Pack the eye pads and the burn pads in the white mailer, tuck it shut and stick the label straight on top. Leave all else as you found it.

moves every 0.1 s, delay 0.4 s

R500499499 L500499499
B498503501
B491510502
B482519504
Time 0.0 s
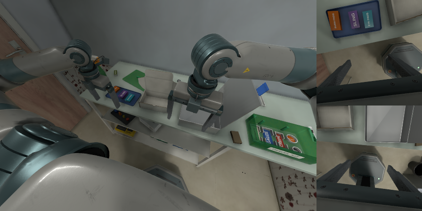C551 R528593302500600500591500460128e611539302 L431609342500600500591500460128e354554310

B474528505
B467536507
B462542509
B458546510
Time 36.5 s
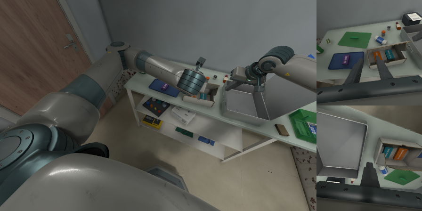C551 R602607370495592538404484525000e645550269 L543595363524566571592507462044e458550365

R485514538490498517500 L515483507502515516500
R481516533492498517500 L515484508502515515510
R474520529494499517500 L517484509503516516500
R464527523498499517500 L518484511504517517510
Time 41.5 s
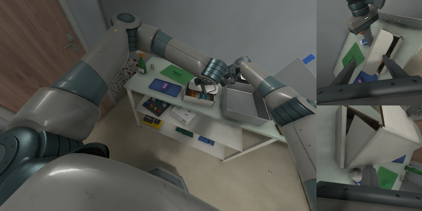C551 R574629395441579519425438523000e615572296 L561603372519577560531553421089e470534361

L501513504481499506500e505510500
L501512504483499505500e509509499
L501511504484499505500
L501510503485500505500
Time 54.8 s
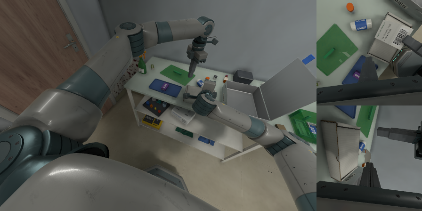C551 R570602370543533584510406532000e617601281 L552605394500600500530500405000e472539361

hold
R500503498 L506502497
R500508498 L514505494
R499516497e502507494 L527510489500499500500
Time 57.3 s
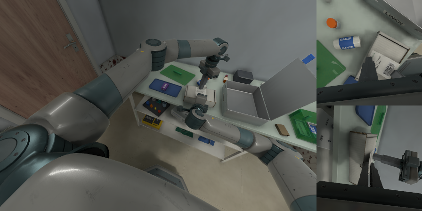C551 R567619365542534584510406533007e616609275 L573623386500600500532500405000e494550354

R493517479500501500500e497511492
R496521490
R500518501
R502512508
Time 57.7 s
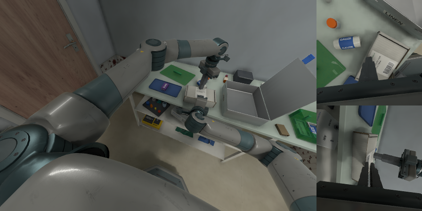C551 R566619359542534584510406533007e616611274 L573623386500600500532500405000e494550354

R502506510
R502502507
hold
hold
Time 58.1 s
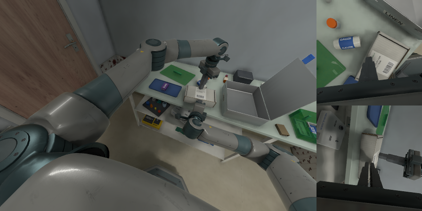C551 R565625358542534584510406533007e615614272 L573623386500600500532500405000e494550354

hold
hold
R499499500 L499502496
L498502493
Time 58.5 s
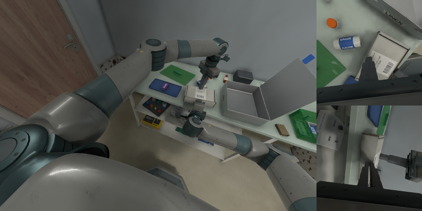C551 R566626360542534584510406533007e615614272 L573623386500600500532500405000e494550354

L496502486501500500500
L493503479
L492503475502500499500
L491503472502500499500
L491503471
L491502471501500500500e487499506
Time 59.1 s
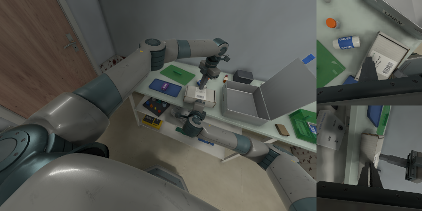C551 R565626359542534584510406533006e615614272 L572623384501600502532501405000e491549355

L491502471502500500500e488498505
L491502472e489498504
L492502476501500500500e491499503
L494502482e494501502
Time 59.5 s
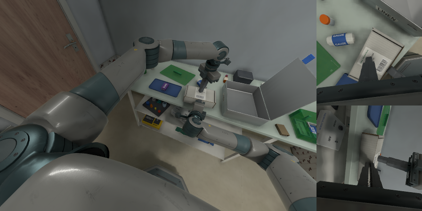C551 R565626359542534584510406533006e615614272 L571623377502600504532504405000e486549358

L496502488500500500500e496502501
Re500500501 Le499501500
L499502495500500500500
hold
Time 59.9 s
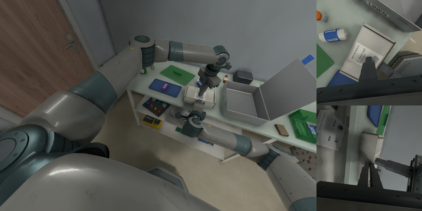C551 R566626360542534584510406533007e615614272 L568624369502600507532506406000e482548359

hold
hold
R499497497500500500503 L499496498
R499495492500500500525 L499490499499500500523
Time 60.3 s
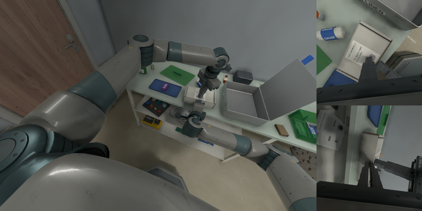C551 R566626359542534584510406533007e615614272 L568624368502600507533506406000e482548359

R503488486 L495479500
R509480482500500500522 L490468503500500500540
R520471482 L479461505500500500527
R532464485500500500517 L467460506500500500525
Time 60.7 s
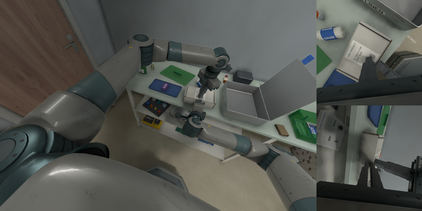C551 R565626359542534584510406533023e615614272 L567624367502600507533506406000e482547359

R543463487 L456458511
R546461490e539472485 L453461509e457477508
R535468489500501500500e531477487 L461463511
R526474491e523481490 L469471508
